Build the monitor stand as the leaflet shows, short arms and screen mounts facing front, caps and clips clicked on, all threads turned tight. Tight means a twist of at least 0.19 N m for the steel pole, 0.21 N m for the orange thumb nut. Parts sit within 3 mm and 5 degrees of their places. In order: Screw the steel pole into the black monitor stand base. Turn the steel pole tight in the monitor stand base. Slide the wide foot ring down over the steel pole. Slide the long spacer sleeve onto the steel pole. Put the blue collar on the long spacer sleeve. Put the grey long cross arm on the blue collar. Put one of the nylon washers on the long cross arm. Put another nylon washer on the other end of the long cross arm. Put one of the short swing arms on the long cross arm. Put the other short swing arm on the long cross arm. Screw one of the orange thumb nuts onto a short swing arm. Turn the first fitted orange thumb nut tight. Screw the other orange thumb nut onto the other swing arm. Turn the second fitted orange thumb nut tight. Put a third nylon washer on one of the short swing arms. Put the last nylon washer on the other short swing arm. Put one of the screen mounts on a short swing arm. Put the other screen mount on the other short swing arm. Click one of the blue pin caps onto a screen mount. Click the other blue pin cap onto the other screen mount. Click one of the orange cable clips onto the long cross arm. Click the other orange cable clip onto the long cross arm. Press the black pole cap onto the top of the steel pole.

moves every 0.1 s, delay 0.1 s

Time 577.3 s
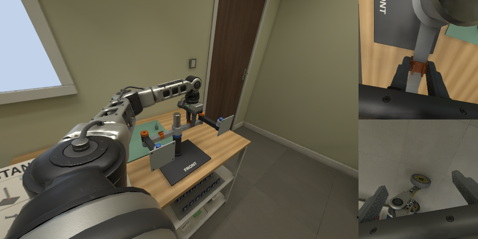C529 R582630134500600500457500410110e524539110 L514587387501600501442499581027e454541348 E555530

L500516500499500500500
L501516500
hold
hold
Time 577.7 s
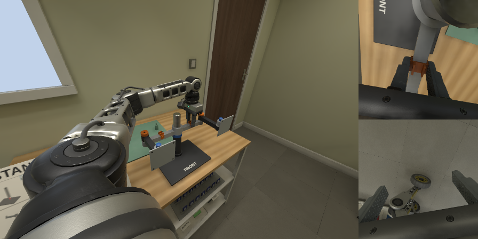C529 R582631134500600500457500409110e525539110 L514587388501600501442499581027e454541348 E555530

L500507500
L500500500
L500498500
hold
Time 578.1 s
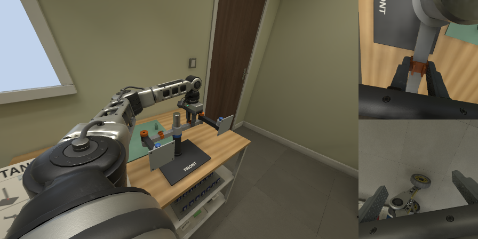C529 R582630134500600500458500409110e524539109 L514587387500600501442499581027e454541348 E555530

hold
L500500500498499499500
hold
hold
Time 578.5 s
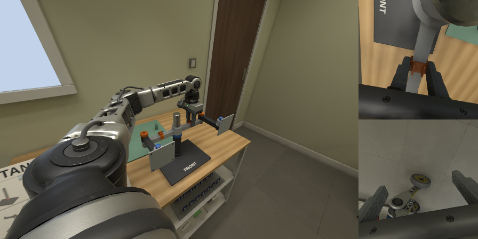C529 R582630134500600500457500409110e524539109 L514587387501600501441500581027e454541348 E555530

hold
L500500500499500500517
hold
hold
hold
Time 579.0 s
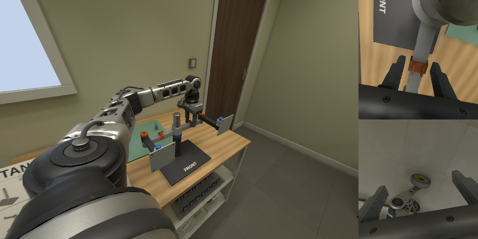C529 R582630134500600500457500409110e524539109 L514587387501600501441500581044e454541348 E555530

hold
hold
L500494500
L500484500
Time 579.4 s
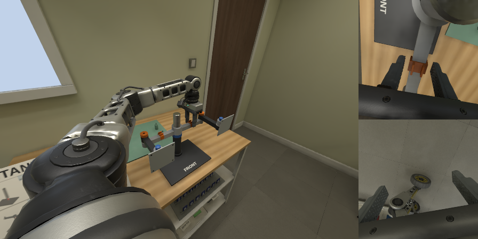C529 R582630134500600500457500409110e524539109 L514586387501600500441500581044e454540348 E555530

L500474500
L500467500
L500467500
L500473500
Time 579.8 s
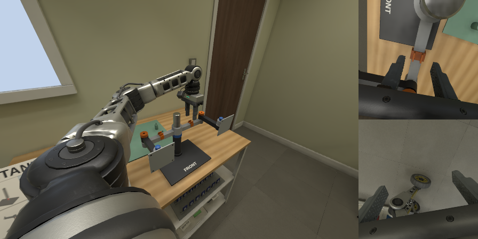C529 R582630134500600500457500409110e524539109 L514572387501600500441500581044e456537348 E555530

L500484500
L500493500
hold
hold
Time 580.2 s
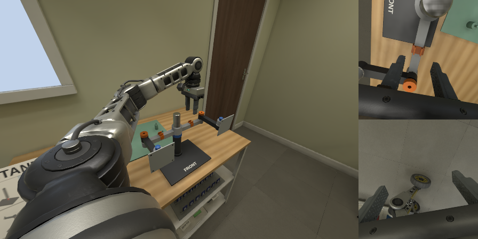C529 R582630134500600500457500409110e524539109 L514568387501600500441500581044e457536348 E555530

hold
B504500500
B517500498
B532500497
B544500496
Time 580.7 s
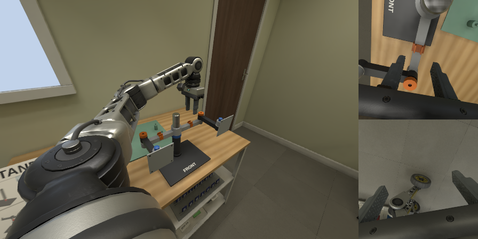C529 R582630134500600500457500410110e526539111 L514568387501600500441500581044e460536350 E555530

B546500495
B540500495
B527500497
B512500500
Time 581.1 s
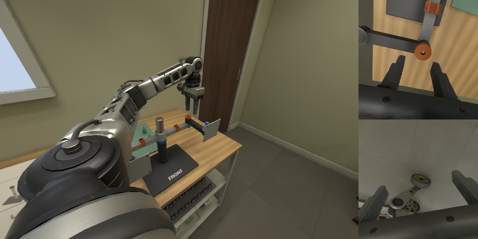C529 R582630134500600500458500409110e524539109 L514568387501600500441500581044e457536348 E555530

B510500502
B521500504
B536500506
B548500508
